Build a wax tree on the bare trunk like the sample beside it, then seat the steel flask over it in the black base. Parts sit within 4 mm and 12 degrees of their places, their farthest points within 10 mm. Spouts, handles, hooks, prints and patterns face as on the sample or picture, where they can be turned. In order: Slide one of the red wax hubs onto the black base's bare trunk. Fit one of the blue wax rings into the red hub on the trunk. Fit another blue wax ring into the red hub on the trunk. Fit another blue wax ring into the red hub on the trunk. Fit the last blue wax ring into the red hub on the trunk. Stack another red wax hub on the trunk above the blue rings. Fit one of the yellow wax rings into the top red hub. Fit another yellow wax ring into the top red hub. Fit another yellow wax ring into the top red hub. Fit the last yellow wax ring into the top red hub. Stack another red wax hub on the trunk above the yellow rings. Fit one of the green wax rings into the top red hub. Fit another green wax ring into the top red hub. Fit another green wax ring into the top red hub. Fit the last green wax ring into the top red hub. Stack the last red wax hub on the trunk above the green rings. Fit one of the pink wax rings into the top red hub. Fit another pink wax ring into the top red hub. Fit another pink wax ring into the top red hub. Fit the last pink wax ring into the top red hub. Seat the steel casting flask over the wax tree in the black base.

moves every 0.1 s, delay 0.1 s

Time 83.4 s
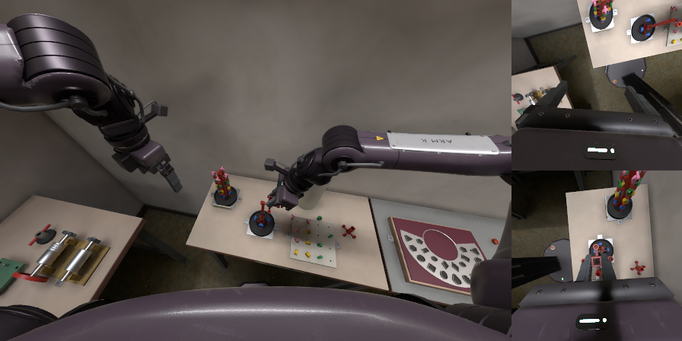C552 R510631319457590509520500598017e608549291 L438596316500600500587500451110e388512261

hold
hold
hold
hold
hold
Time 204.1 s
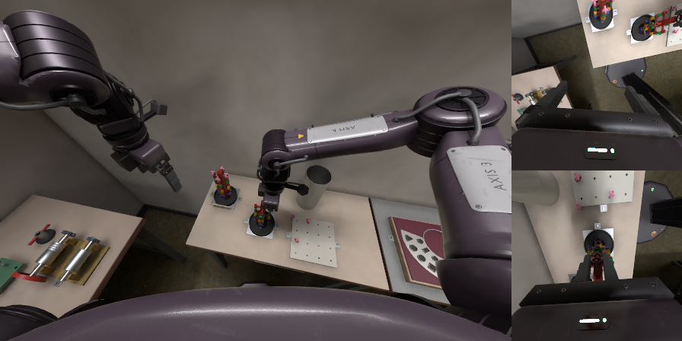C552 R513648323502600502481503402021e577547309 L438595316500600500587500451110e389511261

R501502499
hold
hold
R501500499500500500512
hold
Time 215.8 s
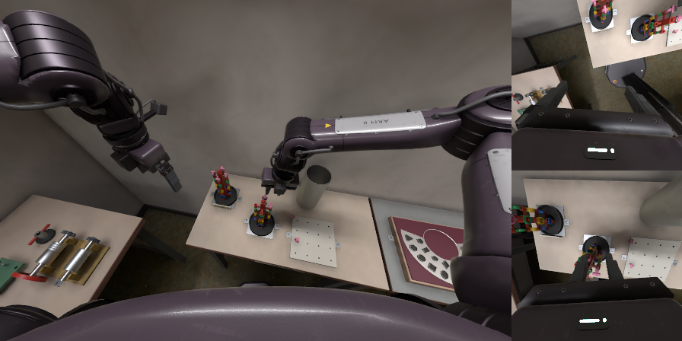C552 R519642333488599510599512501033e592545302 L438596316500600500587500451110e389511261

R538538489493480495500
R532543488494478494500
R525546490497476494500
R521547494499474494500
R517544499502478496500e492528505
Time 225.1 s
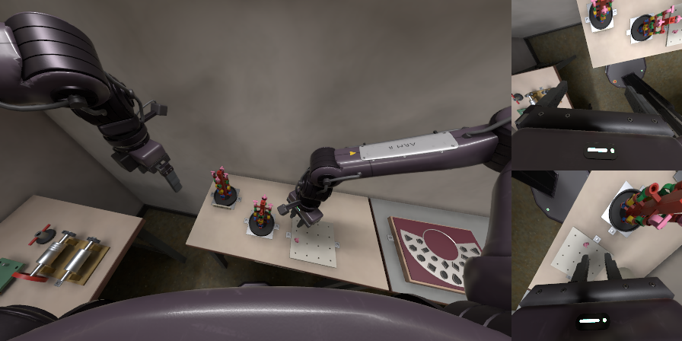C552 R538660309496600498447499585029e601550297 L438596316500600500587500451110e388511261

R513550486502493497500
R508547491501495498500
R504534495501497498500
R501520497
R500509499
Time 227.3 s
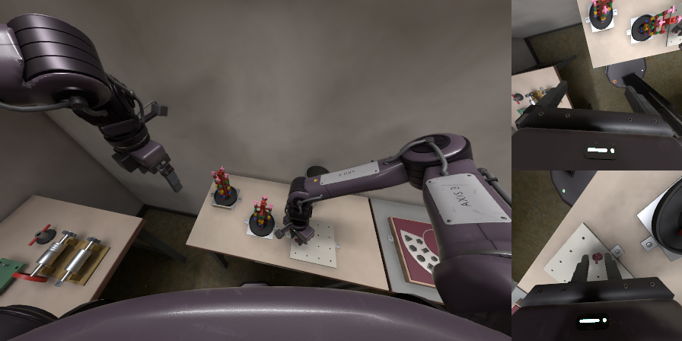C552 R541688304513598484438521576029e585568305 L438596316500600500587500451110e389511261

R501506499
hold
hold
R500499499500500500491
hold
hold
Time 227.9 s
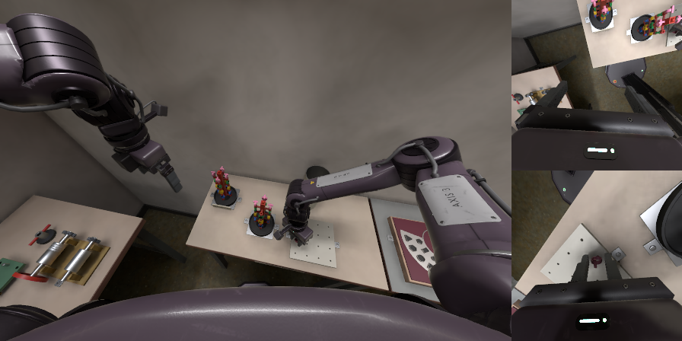C552 R541689304513598484438521576029e584569305 L438596316500600500587500451110e388511261

hold
hold
hold
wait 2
R501494499
R501487499
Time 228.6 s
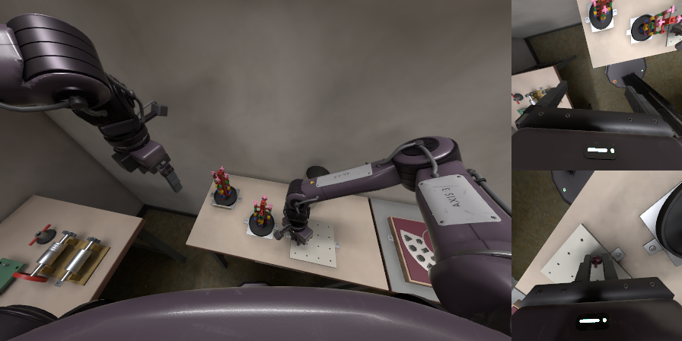C552 R541687304513598484438521576021e584569305 L438596316500600500587500451110e388511261

R500479499500499500500
R496473497500497500500
R487466494500493500500
R479460492500489500500
R471459494501485500500
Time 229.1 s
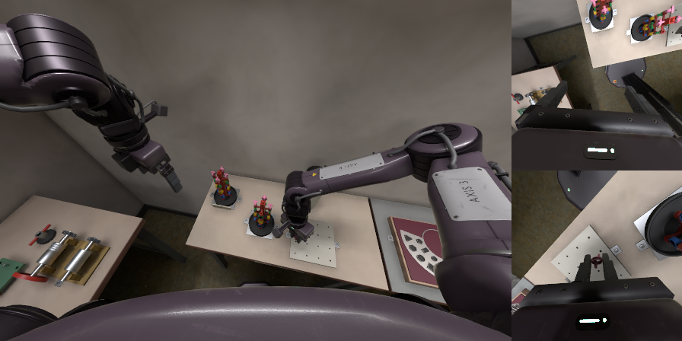C552 R536672302514598486430520569021e584559307 L438596316500600500587500451110e388512261

R467460497501482499500
R466461503502481498500e461474510
R465463509502481498500e454464507
R465466516501482499500e459464503
R467469521500483500500e462465498
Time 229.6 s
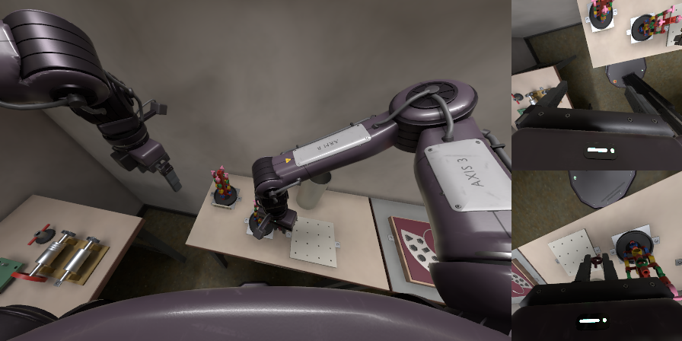C552 R517651306520598495411520541021e565542311 L438595316500600500587500451110e389511261

R470475524498485501500e468473496
R475482523498487501500e475484496
R484491517498491501500
R492498511498494501500
R497500505
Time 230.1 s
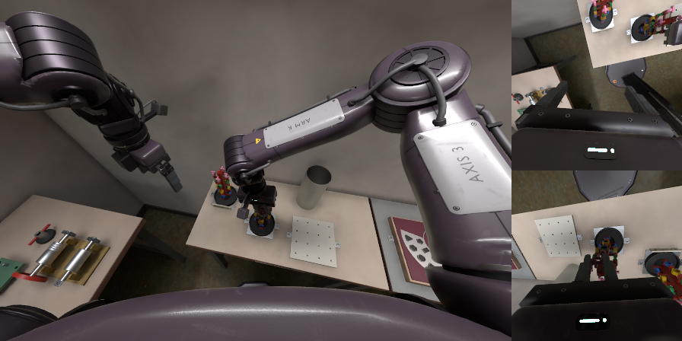C552 R505643317520598495404521520021e553534309 L438596316500600500587500452110e389511261

R500500500
hold
hold
hold
hold
hold
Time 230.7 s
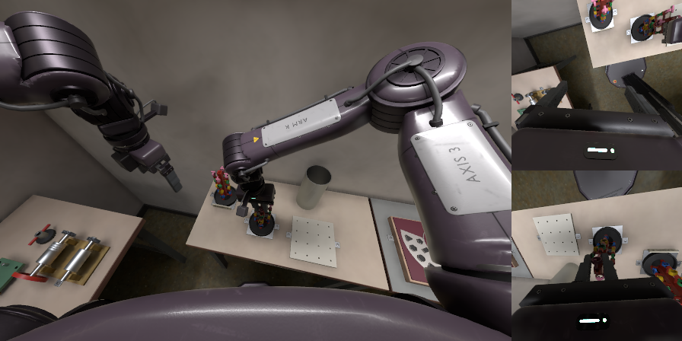C552 R505643317520598496404520520021e552534309 L438596316500600500587500451110e389511261

R501503498
R501507498
R501508498
R501507498
R501506499
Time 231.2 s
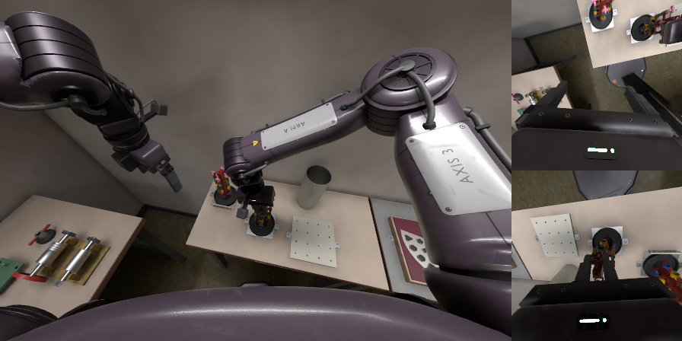C552 R505646317520598496404520520021e551536309 L438596316500600500587500451110e389511261

R502505499
R502503499
hold
R501500499
hold
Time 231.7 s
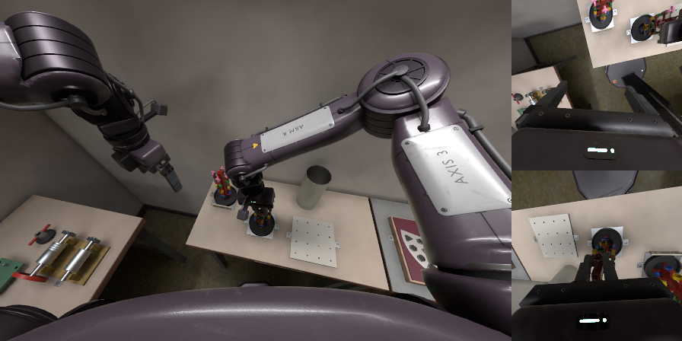C552 R505648317520598496404520520021e551537310 L438596316500600500587500451110e389511261

hold
hold
R501500499500499500513
hold
R501500499500500500500
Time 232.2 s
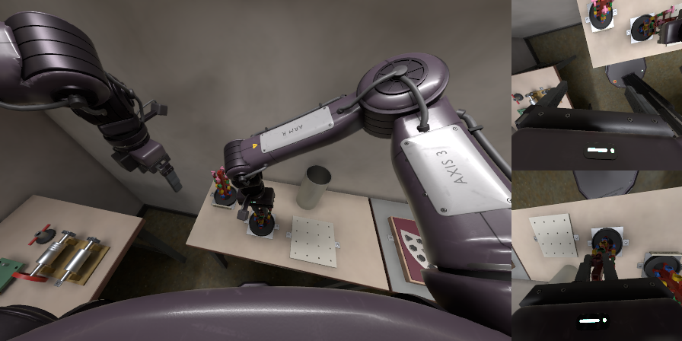C552 R505648317520598496404521519021e551537310 L438596316500600500587500451110e389511261

hold
hold
hold
hold
hold
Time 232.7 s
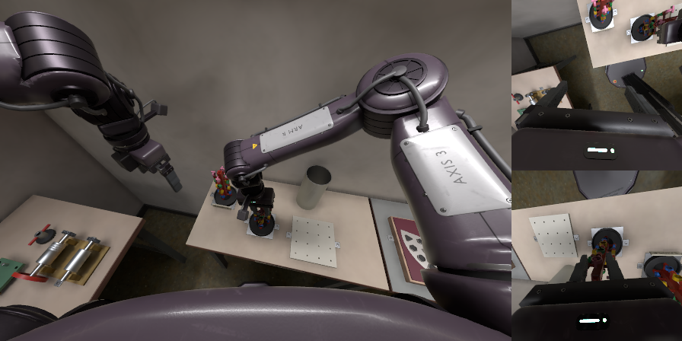C552 R505648317520598496404521519034e551537310 L438596316500600500587500451110e389511261

R501493498500501500500
R501487498501503501500
R504479500501506502500
R508472504500510502500
R517470512501515502500
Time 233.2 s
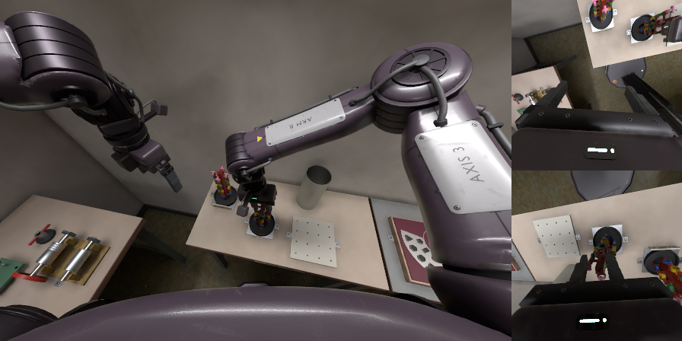C552 R506639318518598495406519528034e557533309 L438596316500600500587500451110e389511261

R526473520503520503540e532484492
R536480525505524503540e537488491
R542488526506525502540e538495491
R546494526507525501540
R547498525507524501540
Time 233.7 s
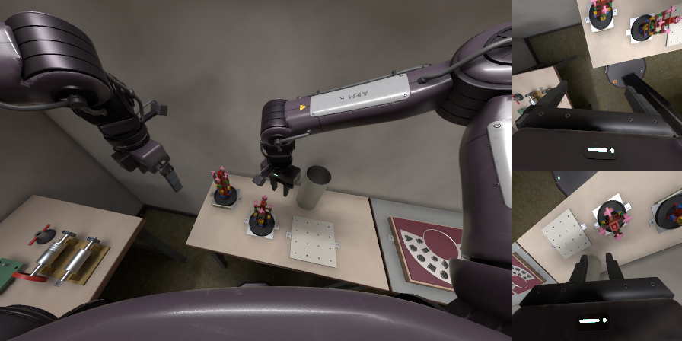C552 R525630331511599498427510567034e577528303 L438596316500600500587500451110e388511261

R547501524505521501540
R548502524503519501540
R546503525502517503540
R544504526501514504540
R541505526501512505540
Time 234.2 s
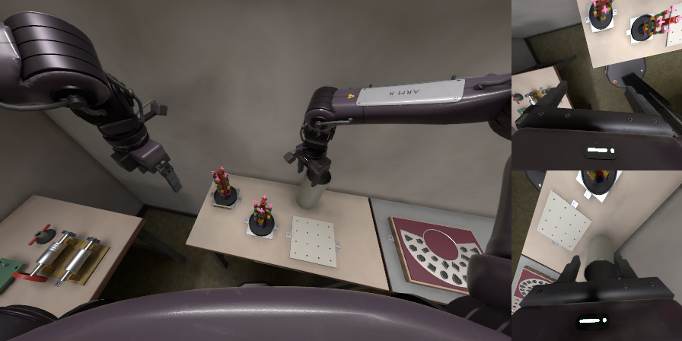C552 R553632347505600499457503590074e593532297 L438596316500600500587500451110e388511261

R534506523501511505536
R523506515501509504500
R512505508501507502500
R504502503
R500499500500501500500
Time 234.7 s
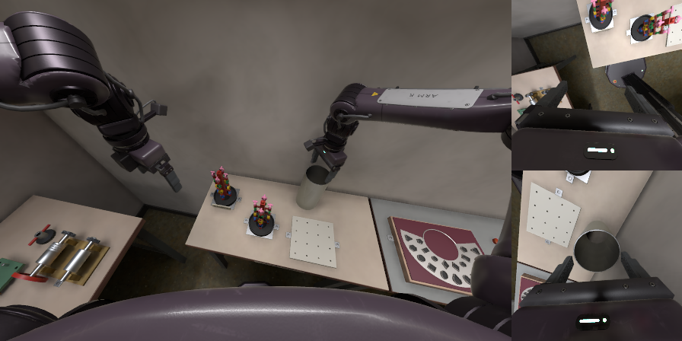C552 R562635354500600500468500595110e598535295 L438596316500600500587500451110e388511261

hold
hold
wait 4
R499499498
hold
R499499499
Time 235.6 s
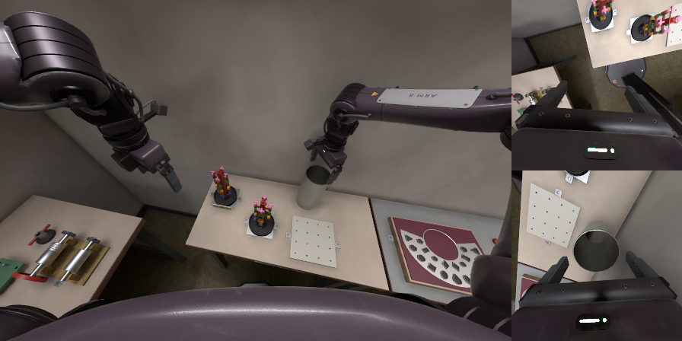C552 R561635354500600500468500595110e598535295 L438596316500600500587500451110e388511261

hold
hold
hold
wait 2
R501505498
R501512498
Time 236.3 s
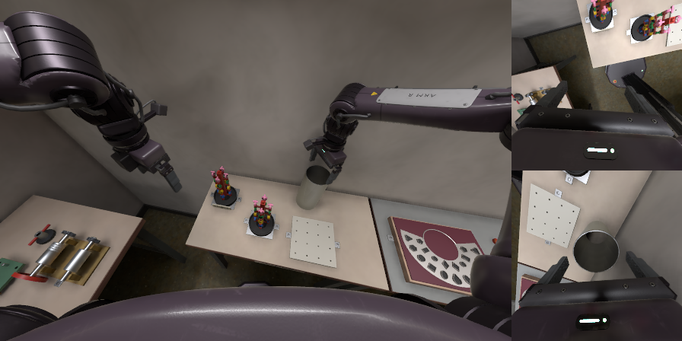C552 R561636354500600500468500595110e598536296 L438596316500600500587500451110e388511261

R501521498
R500527498
R500529499
R500528499
R500528498e492513508
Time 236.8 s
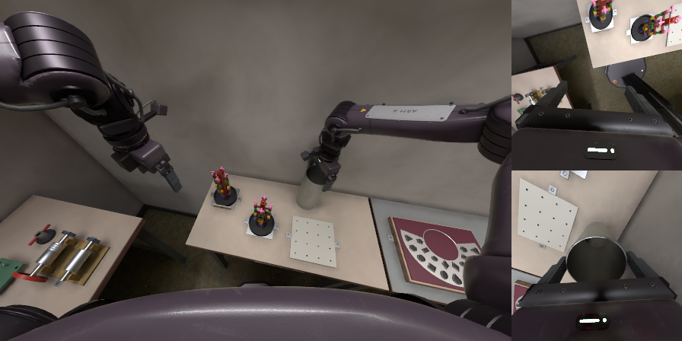C552 R561650354500600500468500595110e596543299 L438596316500600500587500451110e388511261

R500527498
R500521499
R500515499
R500507499
hold
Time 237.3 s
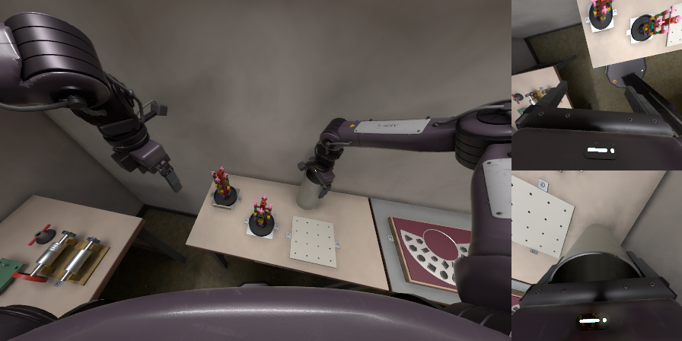C552 R561660353500600500468500595110e594548301 L438596316500600500587500451110e388511261

hold
R501499499501500500460
R501499499501500500460
R500499498500500500460
hold
R500499499
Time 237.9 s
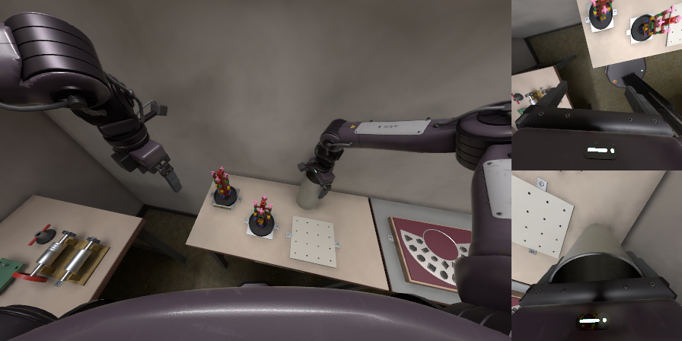C552 R561660353500600500468500595109e594548301 L438596316500600500587500451110e388511261

R500499499500500500460
R501499499500500500490
R500499499500500500490
R501499499500500500490
hold
hold
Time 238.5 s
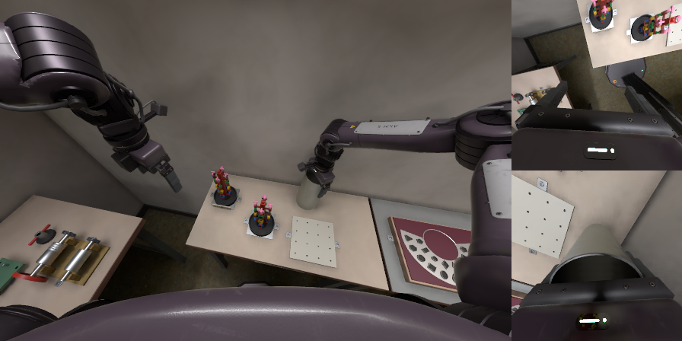C552 R561660354500600500468500595100e594548301 L438596316500600500587500451110e388511261

hold
hold
R500493499
R498485498
R489472495
R481462490
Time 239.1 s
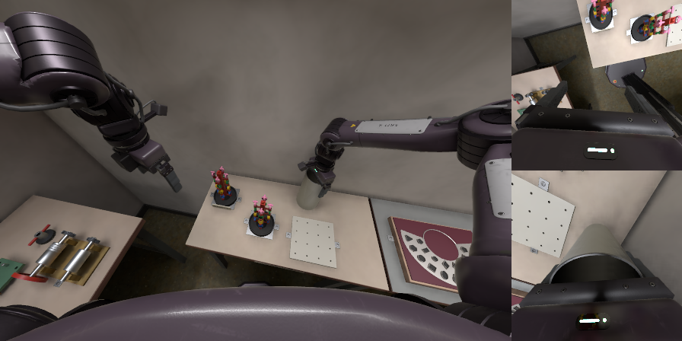C553 R560657353500600500468500595100e595545299 L438596315500600500587500451110e388511260

R476454487
R474453486
R474455486
R476457486
R477456487
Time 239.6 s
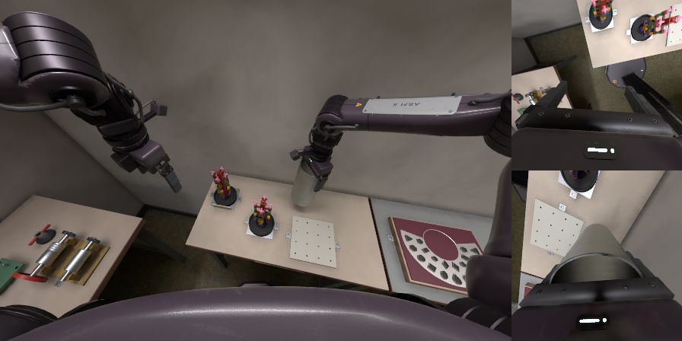C552 R547633346500600500468500595100e595534297 L438596315500600500587500451110e388511260

R477456487
R477456486e491479496
R478455486e488473494
R478456487e485471493
R479460488e484472493
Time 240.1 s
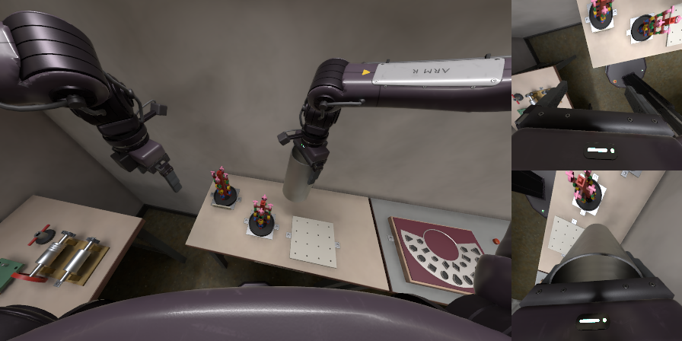C552 R534610339500600500468500595100e591521293 L438596315500600500587500451110e388511260

R483471490e485477493
R489482493e489485496
R496491496e494494499
Re497498501
hold
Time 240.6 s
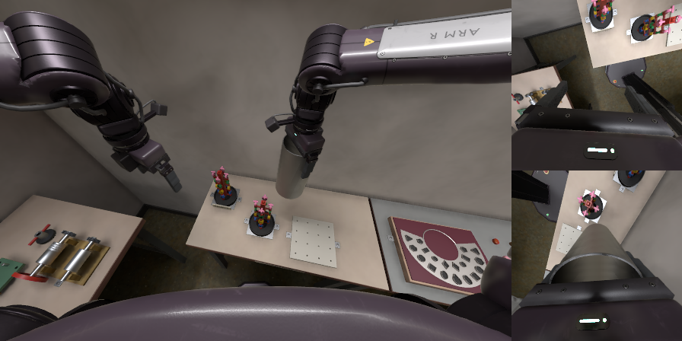C552 R529602336500600500468500595100e587514291 L438596316500600500587500451110e388511261

hold
hold
hold
R500496497
hold
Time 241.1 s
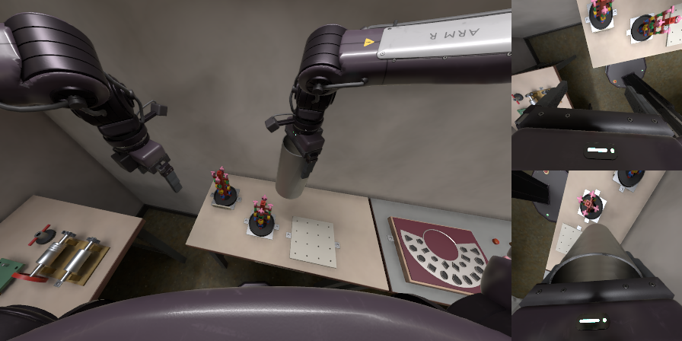C552 R529602336500600500468500595100e587514291 L438596316500600500587500451110e388511261

hold
hold
R495496496
R488496492
R478496486
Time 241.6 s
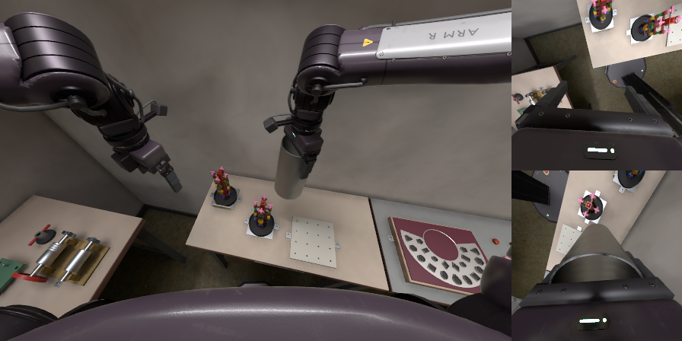C552 R526602335500600500468500595100e585514292 L438596316500600500587500451110e388511260

R469496482
R464497480
R464498480
R471502483e478499507
R480507487e482502507
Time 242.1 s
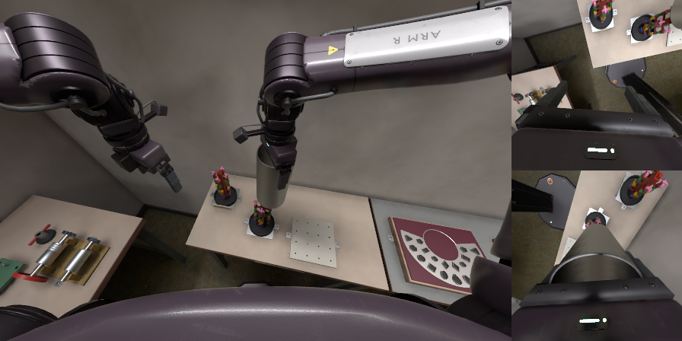C552 R508604325500600500468500595100e576514296 L438596316500600500587500451110e389511261

R490511492e489506507
R497514496e493508507
R501518498e495509507
R502521499e495511508
R501527498e494515510
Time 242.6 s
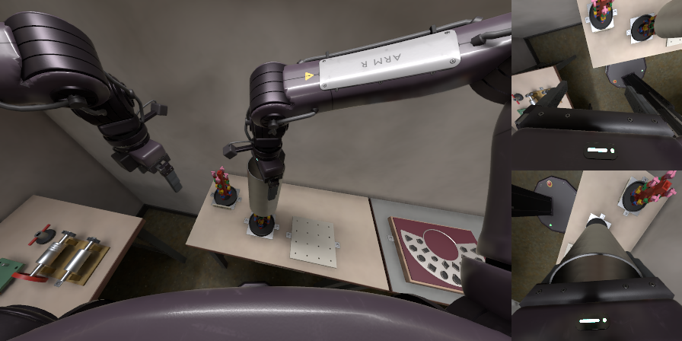C552 R506616324500600500468500595100e572518300 L438596316500600500587500451110e388511261

R501533498e493518511
R501536498e492519511
R501537499e491521511
R501537499e491522511
R501536498e491522510
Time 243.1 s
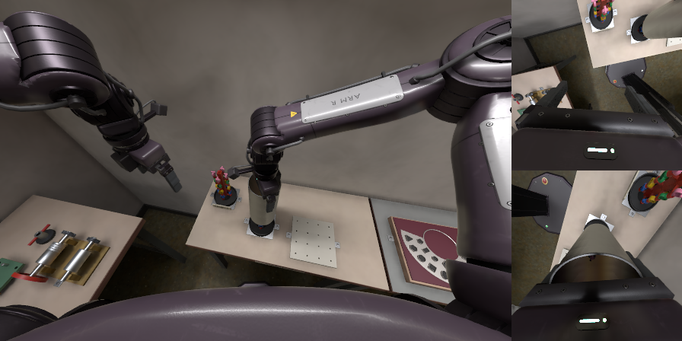C552 R506636324500600500468500595100e568530306 L438596316500600500587500451110e389511260

R501534498e490523509
R502531498e491521507
R501522498e492516505
R501512498e495510503
R501503498e497504501
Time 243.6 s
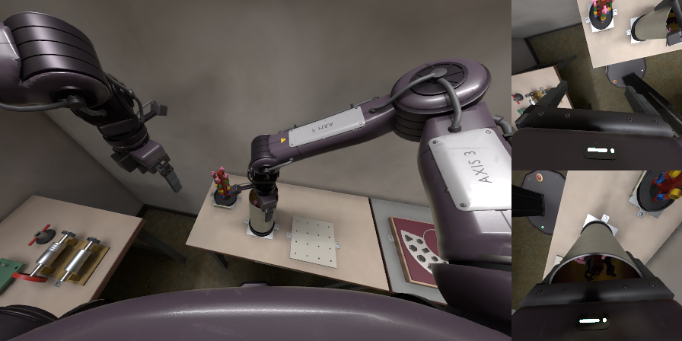C552 R506653324500600500468500595100e565540309 L438596315500600500587500451110e389511260

Re498501500
R501496499
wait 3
R501496499
R502496499
hold
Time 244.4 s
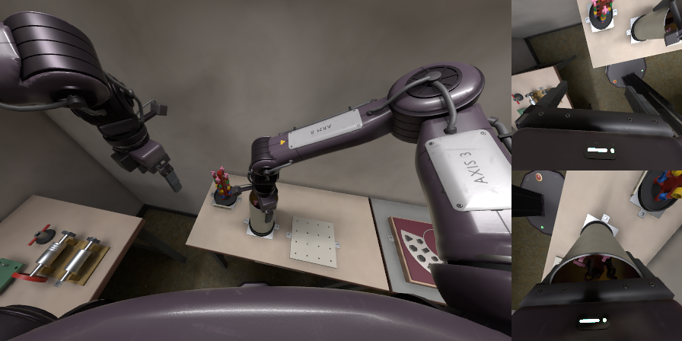C552 R506653324500600500468500595100e565540310 L438596316500600500587500451110e389511260

R501496499
hold
hold
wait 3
R501500498
R501503498
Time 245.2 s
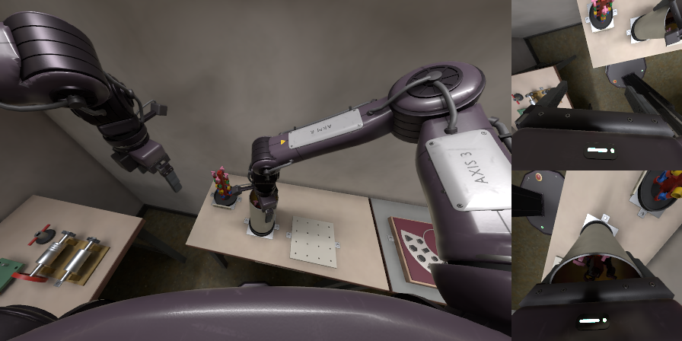C552 R506653324500600500468500595100e565540310 L438596316500600500587500451110e389511260

R501506498
R501507499
R501507499
R502509499
R502510499
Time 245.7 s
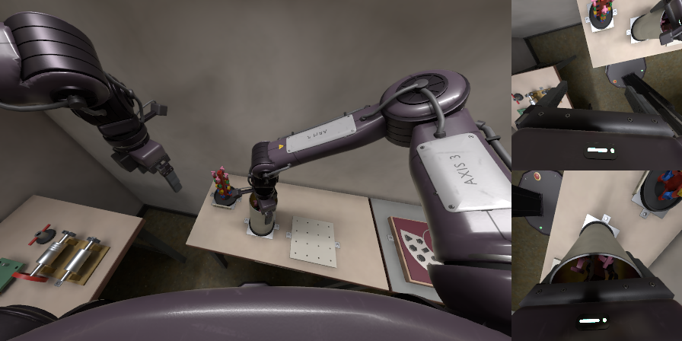C552 R505657325500600500468500595100e563543311 L438596316500600500587500451110e388511262

R502513499
R502514499
hold
hold
hold
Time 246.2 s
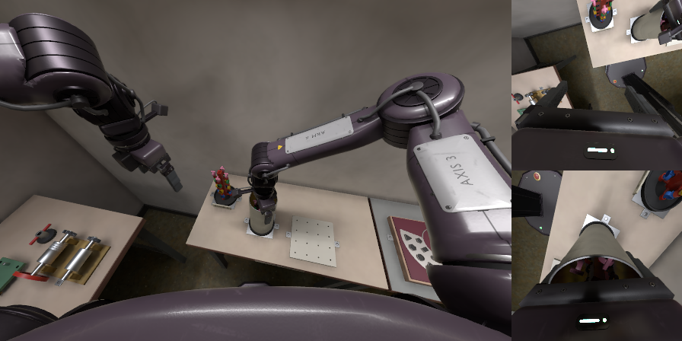C552 R505658325500600500468500595100e563544312 L438596317500600500587500451110e389511263

R502507499
R502503499
R502499499
R502495499
R501494499
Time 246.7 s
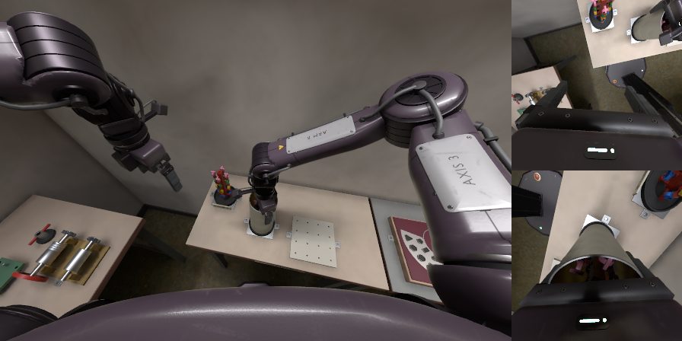C552 R506658324500600500468500595100e564543310 L438596316500600500587500452110e389511261

hold
hold
hold
R501497499501500500510
hold
hold
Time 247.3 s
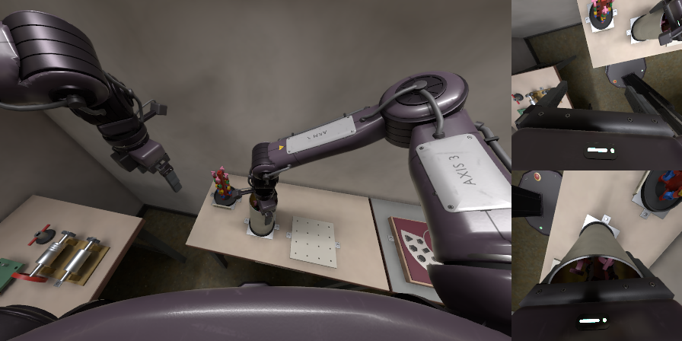C552 R505658324500600500468500595106e564543310 L438596316500600500587500451110e389511260

hold
hold
hold
hold
hold
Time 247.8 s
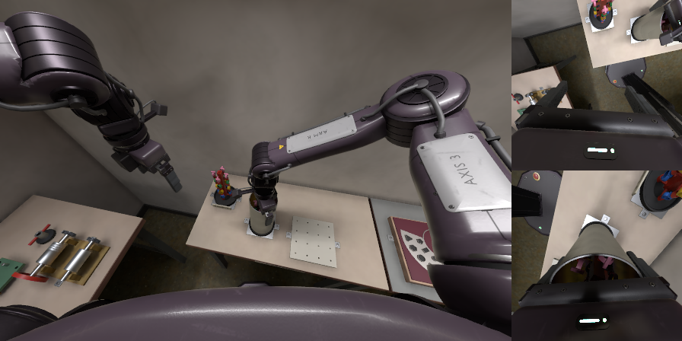C552 R506657324500600501468499595110e564543311 L438596316500600500587500451110e389511261

R502501498
hold
hold
hold
R501494499
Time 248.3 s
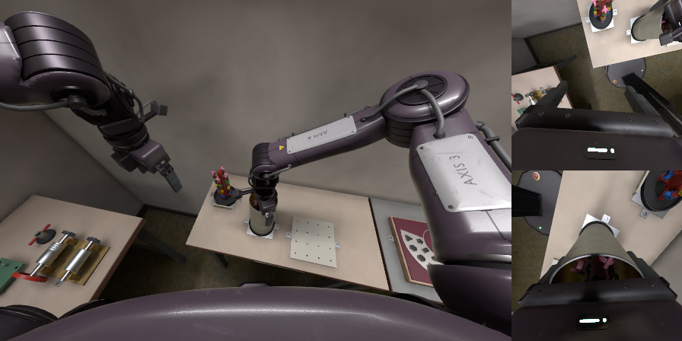C552 R506657324500600501468499595110e564543311 L438596316500600500587500451110e389511261

R501486499
R501475499
R500466499
R501460499
R501459499e505474491
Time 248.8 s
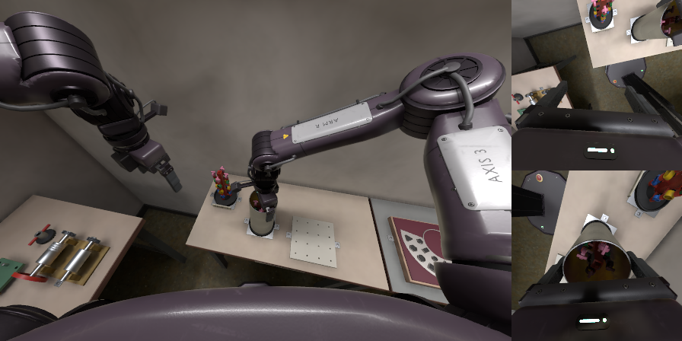C552 R506641324500600501468499595110e568534308 L438596316500600500587500451110e389511261

R501466498
R502473498
R508478494
R514479489
R519477485
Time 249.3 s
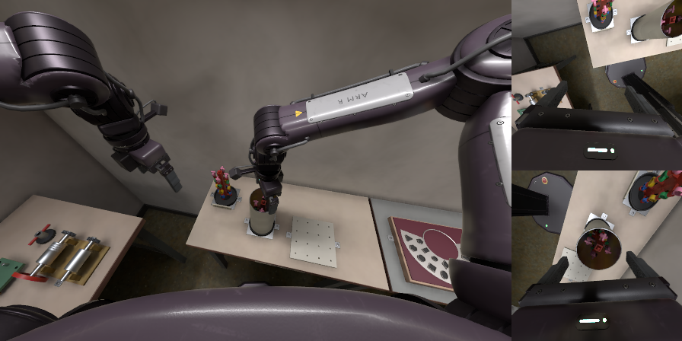C552 R510626321500600501468499595110e573525303 L438596316500600500587500451110e389511261

R521475484
R516481487
R510488492
R504494496
hold
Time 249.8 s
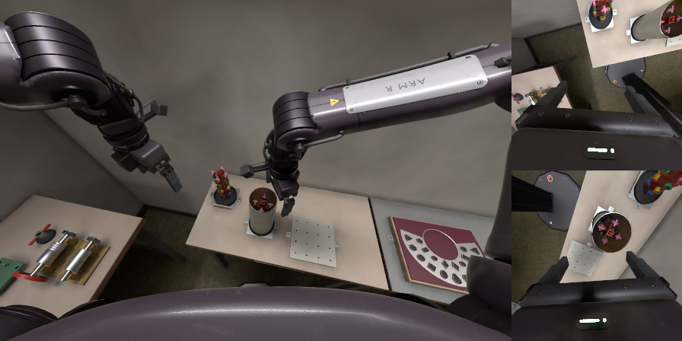C552 R515619317500600501468499595110e581520298 L438596316500600500587500451110e388511261

R501500499
hold
hold
hold
hold
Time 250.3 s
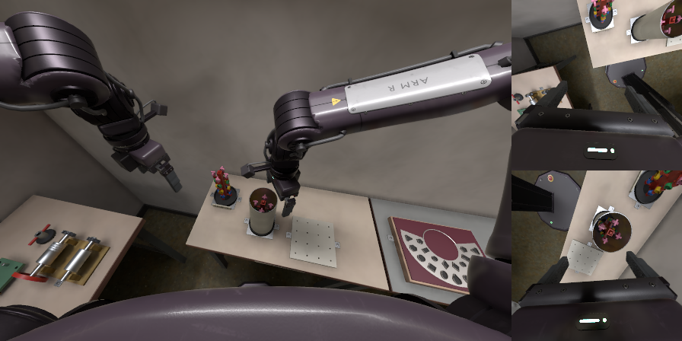C552 R515619316500600501468499595110e582520298 L438596316500600500587500451110e388511261

hold
hold
hold
hold
hold
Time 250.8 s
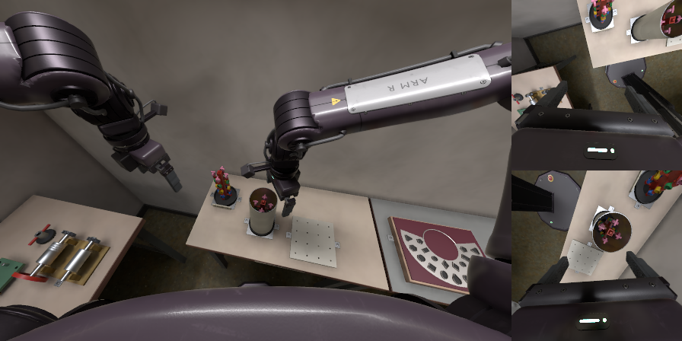C552 R515619316500600501468499595110e582520298 L438596316500600500587500451110e389511261

hold
hold
hold
hold
hold
